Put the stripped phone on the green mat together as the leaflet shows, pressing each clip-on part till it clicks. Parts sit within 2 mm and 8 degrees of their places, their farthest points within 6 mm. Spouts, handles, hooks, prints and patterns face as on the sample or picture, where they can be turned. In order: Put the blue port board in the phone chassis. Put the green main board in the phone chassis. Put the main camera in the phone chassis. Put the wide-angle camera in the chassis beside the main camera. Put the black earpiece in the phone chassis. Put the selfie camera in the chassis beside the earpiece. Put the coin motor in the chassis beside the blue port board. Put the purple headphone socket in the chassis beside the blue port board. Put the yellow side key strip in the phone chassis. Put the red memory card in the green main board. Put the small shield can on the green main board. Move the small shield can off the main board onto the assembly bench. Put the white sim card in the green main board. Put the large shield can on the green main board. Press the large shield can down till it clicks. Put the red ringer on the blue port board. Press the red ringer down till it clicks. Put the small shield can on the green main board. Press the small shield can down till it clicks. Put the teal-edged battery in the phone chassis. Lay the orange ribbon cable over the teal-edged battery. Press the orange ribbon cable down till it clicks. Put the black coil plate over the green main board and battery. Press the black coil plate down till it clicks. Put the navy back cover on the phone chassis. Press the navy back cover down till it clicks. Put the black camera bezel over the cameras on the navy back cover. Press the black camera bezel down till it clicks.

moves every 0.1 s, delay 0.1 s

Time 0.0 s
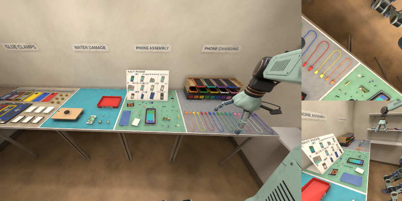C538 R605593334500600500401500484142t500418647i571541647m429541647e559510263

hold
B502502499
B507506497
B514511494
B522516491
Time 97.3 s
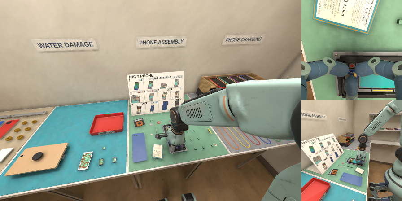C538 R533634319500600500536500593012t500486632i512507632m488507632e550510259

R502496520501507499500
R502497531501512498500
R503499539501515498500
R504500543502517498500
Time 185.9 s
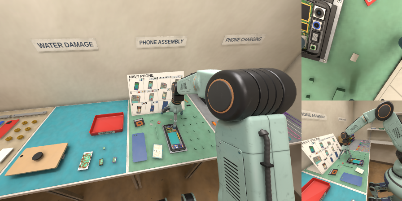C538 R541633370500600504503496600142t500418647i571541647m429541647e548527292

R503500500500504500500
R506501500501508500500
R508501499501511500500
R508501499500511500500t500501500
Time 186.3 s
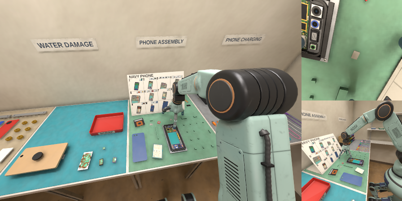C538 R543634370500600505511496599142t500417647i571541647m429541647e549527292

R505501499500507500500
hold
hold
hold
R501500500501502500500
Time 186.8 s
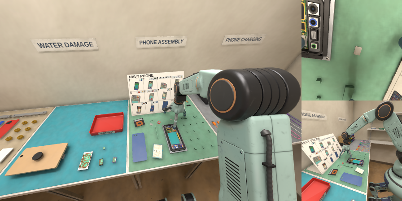C538 R544634369500600504520496598142t500418646i571541647m429541647e550527292

R504501499501505500500
R506501499500508500500
R507501498500509499500
R506501499501508499500
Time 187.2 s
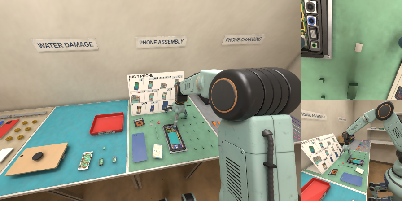C538 R546634369500600504528496596142t500418646i571541647m429541647e550527292

R503500499501504500500
hold
hold
R500499500t500502501
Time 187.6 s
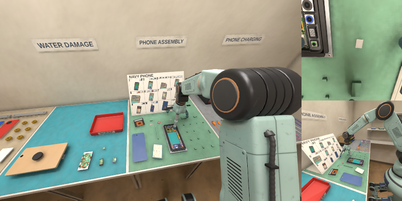C538 R547634369501600504534496594142t500418646i571541647m429541647e550526291

R500497500
R500491500
R500487500t500499500
R500491500
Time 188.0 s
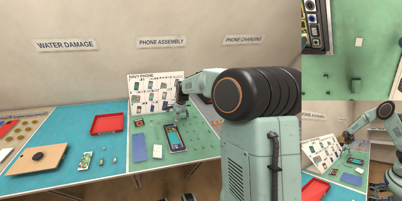C538 R547631368501600505533495594142t500419647i571541647m429541647e550525290

hold
R500499501
hold
hold
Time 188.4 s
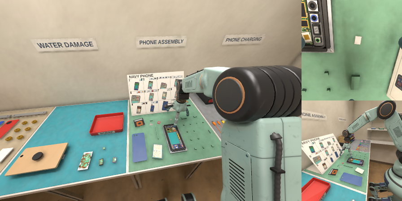C538 R547629369501600505533495594142t500418647i571541647m429541647e550525290

R500501501
hold
R500503501
R500505500
R500505500
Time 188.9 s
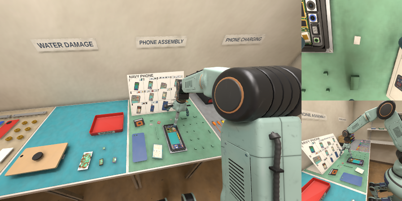C538 R547630369501600505533495594142t500418647i571541647m429541647e550525290

R500505500
R500505500
R500505500
R500504500
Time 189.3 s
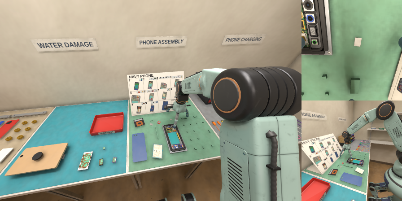C538 R547632369501600505533495594142t500418647i571541647m429541647e550526291

R500503500
hold
hold
hold
R502500499500503500500
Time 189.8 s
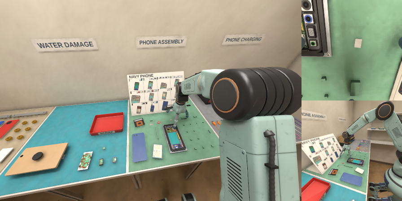C538 R547633369501600505533495594142t500418647i571541647m429541647e550526291

R505501497500508500500
R507501496500511500500
R508500495500512500500
R508501495500512499500
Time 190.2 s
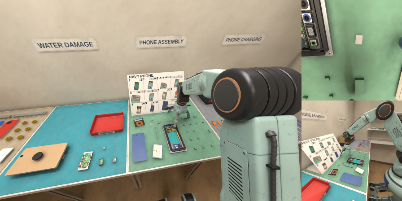C538 R550633368501600504545496589142t500418647i571541647m429541647e551525291

R507501495500512499500
R505500496500510500500
R503500497
hold
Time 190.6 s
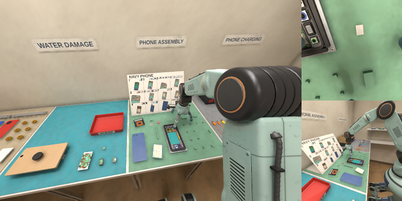C538 R552633366502600504558496582142t500418647i571541647m429541647e552525290

hold
Rt500501499
R502501499500503500500
R505501496501509500500
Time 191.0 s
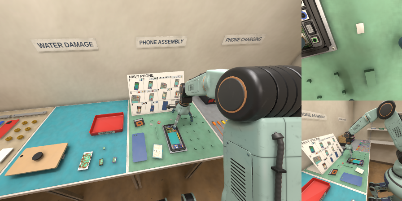C538 R553634365502600503560496580142t500418646i571541647m429541647e552525290

R507500493501513499500
R507500492500513499500t500500501
R505501494500510500500
R502501497500505500500
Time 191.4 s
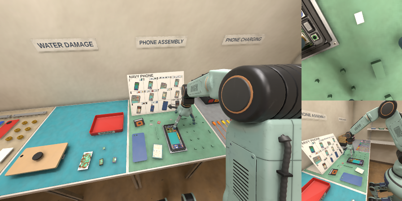C538 R555634363503600504572496569142t500418646i571541647m429541647e553523288

hold
hold
hold
R500499500500500500500
R500498501
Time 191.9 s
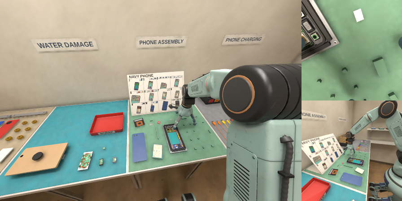C538 R556634362503600503574496567142t500418647i571541647m429541647e553523287

R498498503
R496499504
R497501503
R499502501
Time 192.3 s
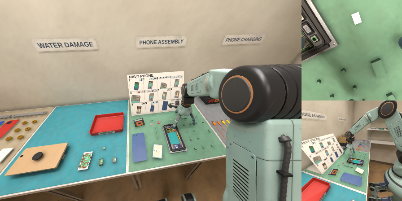C538 R555633363503600503574496567142t500418647i571541647m429541647e552524288

R500502500
hold
R500501500
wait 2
R501501499500502499500
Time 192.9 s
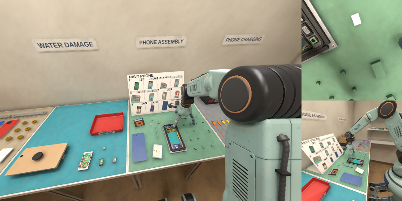C538 R555634363502600503574496567142t500418647i571541647m429541647e552524288

R503501497500506499500
R505501496501508500500
R506501495501509500500
R506500495500510500500
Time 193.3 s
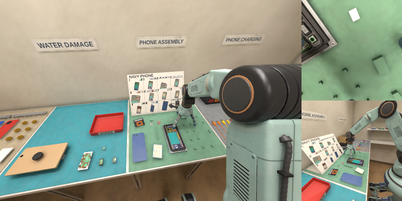C538 R556634362503600503581496559142t500417646i571541647m429541647e553523287

R505500495500509499500
R504501496500507499500
Rt500502501
hold
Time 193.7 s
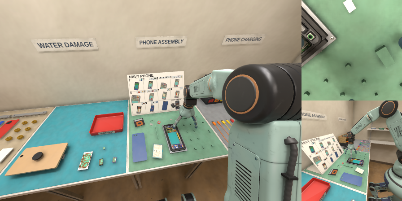C538 R558634360503600502586496550142t500417646i571541647m429541647e553522287

hold
R501500499501501499500
R503501498501504499500t500503501
R504501496500506500500
R504501496500507500500
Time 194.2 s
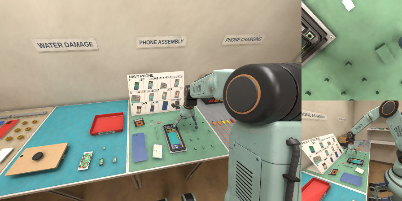C538 R559634360503600503588496547142t500417646i571541647m429541647e554522286

R503501497500506499500
Rt500503501
hold
Rt500504502
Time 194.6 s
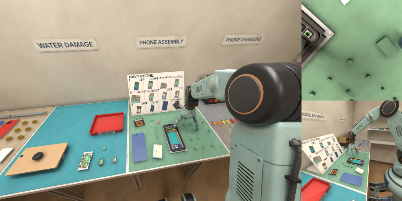C538 R560634358503600502591496541142t500417646i571541647m429541647e554522286

hold
R500499500500500500500
hold
R500495500501500499500
R500488500t500502500
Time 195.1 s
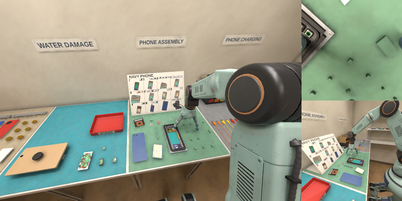C538 R560633358503600502591497541142t500420648i571541647m429541647e554522285

R500487500t500499499
Rt500497499
Rt500497499
hold
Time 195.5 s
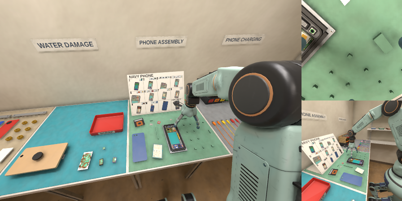C538 R560629358504600503591496541142t500419647i571541647m429541647e554520283

hold
R499500500t500512500i489494500m510494500
R498500500
R497500499500500499500t500511499i490495499m509495499
R497501498t500507499i491495499m509495499
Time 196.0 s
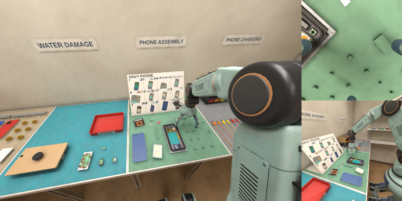C538 R559629358504600503591495541126t500429647i561535647m438535647e553520283

R496501498t500506500i490494500m510495500
R496500499500501499500t500505500i489494500m511494500
R495500498t500506500i489494500m511494500
R494501498501501499500t500507500i490494500m510494500
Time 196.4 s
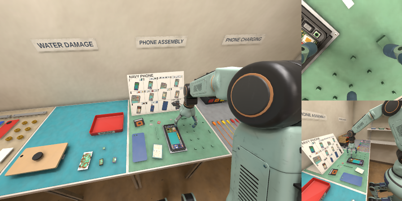C538 R557630357506600503591494540101t500437647i548528646m451528647e553520282

R493501497501501498500t500508500i490494500m510494500
R493501497t500508500i490494496m510494497
R493501497500501499500t500509500i490494492m510494493
R492501497501501498500t500509500i488493487m511494488
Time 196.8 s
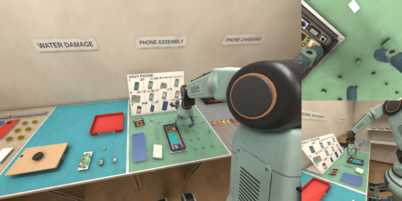C538 R554630356508600503592492539074t500447647i535521643m464521644e551519282

R492502496501501498500t500510499i490494490m511494489
R492502496500501498500t500512493i490494494m510494493
R491502496500501498500t500512490i491495498m509494497
R491501496501501498500t500512488i489493499m509495499
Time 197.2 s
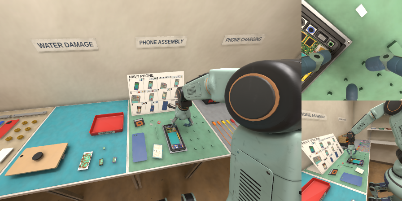C538 R551631354511599504592488537045t500462641i523513633m476514633e550519281

R491501496501501498500t500511492i490494500m511494500
R491501497501501498500t500508496i495497500m505497500
R492502497t500506499i496498500m505497500
R491502496500501499500t500505499
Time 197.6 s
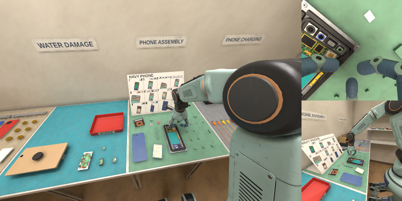C538 R547631353514599506592485536025t500473633i515508633m485509633e548518280

R492502496500502498500t500505500
R492503497t500507500
R493503497501501499500t500506500
R494503497501501498500t500506500
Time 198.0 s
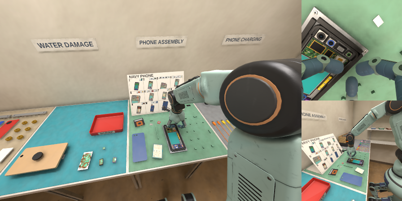C538 R544633351516599506593483534017t500481633i513507633m487508633e547519280

R494503497t500502499i497498498m503498498
R495504498t500506496i490494493m510494493
R496504499500501499500t500502500i501500500m500500499
R497504499t500501501i503502502m497502502
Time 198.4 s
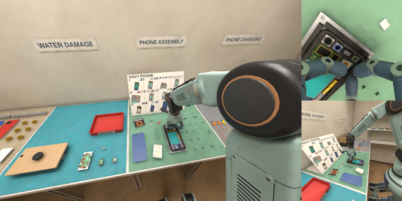C538 R541634351518598506593481532005t500486630i508504629m492504629e546519280

R497504499
R498504499
R499503499
R500502500
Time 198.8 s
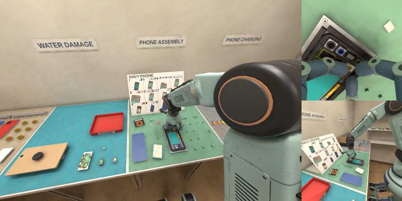C538 R540636350518598506593481532014t500485632i513507633m487508633e545519281

hold
hold
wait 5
R500501500501500500500
R500503499
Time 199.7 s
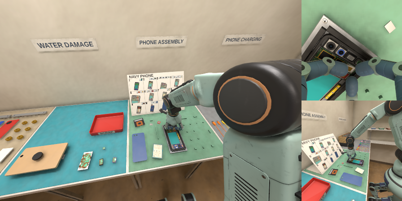C538 R540636350518598506593481532014t500485632i513507633m487508633e545519281

R500504499
R500503500
R500502500
R500500500
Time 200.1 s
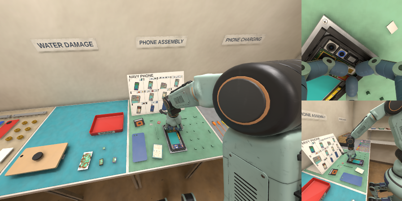C538 R540637350518598507593480532014t500486632i513507633m487508633e545520281

hold
Rt500499501
hold
hold
hold
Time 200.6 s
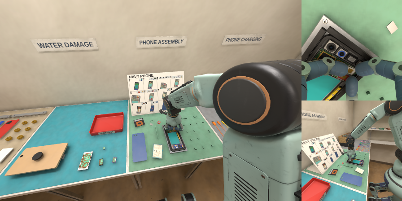C538 R540637350518598507593480532014t500485632i513507633m487508633e545520281

hold
hold
hold
R500500500500501500500
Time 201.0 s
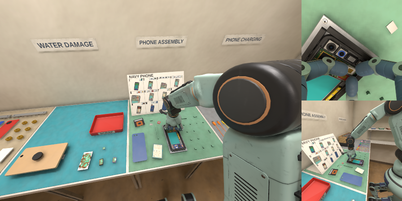C538 R540637350518598507593480532014t500485632i513507633m487508633e545520281

R501500500500506499500
R502500500500512499500
R502501500500513500500
R501501500500511500500
